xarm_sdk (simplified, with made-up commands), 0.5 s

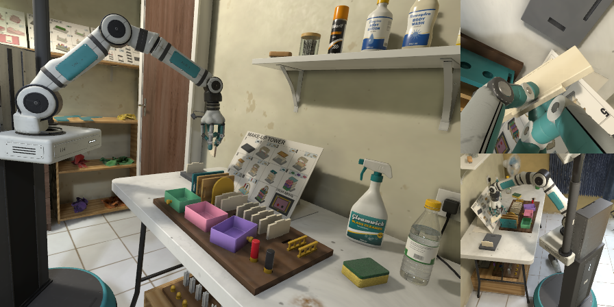R 639 273 948, 9 4 -100, 96 28 10, 6, tips 0 -11 146, -20 7 93, 7 9 148, -7 9 148, -97 -32 140. Base. Camera 731 -902 1153, -1 98 -20, 99 3 10
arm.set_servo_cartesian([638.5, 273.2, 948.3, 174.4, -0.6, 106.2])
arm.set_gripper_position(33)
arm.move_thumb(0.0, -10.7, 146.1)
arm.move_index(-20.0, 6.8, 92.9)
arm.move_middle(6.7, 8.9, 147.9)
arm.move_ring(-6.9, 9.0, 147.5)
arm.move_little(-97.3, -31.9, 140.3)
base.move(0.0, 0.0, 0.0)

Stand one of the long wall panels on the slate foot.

arm.set_servo_cartesian([622.3, 384.8, 865.2, 175.8, 0.3, 125.1])
arm.set_gripper_position(0)
arm.move_thumb(0.0, -3.4, 141.9)
arm.move_index(-20.0, 6.8, 93.5)
arm.move_middle(2.4, 3.5, 144.6)
arm.move_ring(-3.2, 3.8, 144.4)
arm.move_little(-97.2, -31.9, 140.4)
base.move(0.0, -0.1, 0.0)
